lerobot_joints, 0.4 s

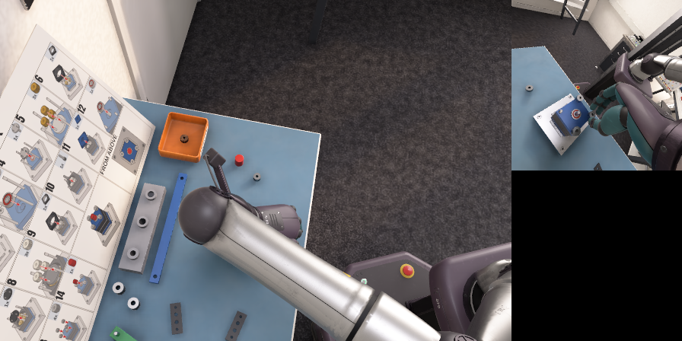R joints -13 55 -67 73 21 107 129, 450 -213 115, 0 -1 -100, -100 2 0, 13, tips 15 33 124, 24 61 125, 6 60 125, -10 42 56, -22 42 51. Torso joints 610. Base. Camera 584 14 925, -15 -40 -91, -97 24 6
{"j1.pos": -13.1, "j2.pos": 54.5, "j3.pos": -67.3, "j4.pos": 73.0, "j5.pos": 21.1, "j6.pos": 106.8, "j7.pos": 129.3, "grip.pos": 13, "thumb_x.pos": 14.7, "thumb_y.pos": 32.9, "thumb_z.pos": 124.5, "index_x.pos": 23.7, "index_y.pos": 61.1, "index_z.pos": 125.1, "middle_x.pos": 5.6, "middle_y.pos": 60.0, "middle_z.pos": 125.2, "ring_x.pos": -10.4, "ring_y.pos": 42.5, "ring_z.pos": 55.9, "little_x.pos": -22.0, "little_y.pos": 41.7, "little_z.pos": 50.9, "t1.pos": 609.7, "forward.pos": 0.0, "left.pos": 0.0, "turn_left.pos": 0.0}

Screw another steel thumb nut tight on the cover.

{"j1.pos": -28.6, "j2.pos": 42.4, "j3.pos": -66.4, "j4.pos": 90.0, "j5.pos": 1.8, "j6.pos": 76.2, "j7.pos": 98.0, "grip.pos": 16, "thumb_x.pos": 14.7, "thumb_y.pos": 31.6, "thumb_z.pos": 124.5, "index_x.pos": 23.6, "index_y.pos": 61.3, "index_z.pos": 125.0, "middle_x.pos": 5.6, "middle_y.pos": 61.6, "middle_z.pos": 125.4, "ring_x.pos": -10.3, "ring_y.pos": 40.2, "ring_z.pos": 62.1, "little_x.pos": -21.6, "little_y.pos": 39.9, "little_z.pos": 56.0, "t1.pos": 609.7, "forward.pos": -0.1, "left.pos": 0.1, "turn_left.pos": 0.0}
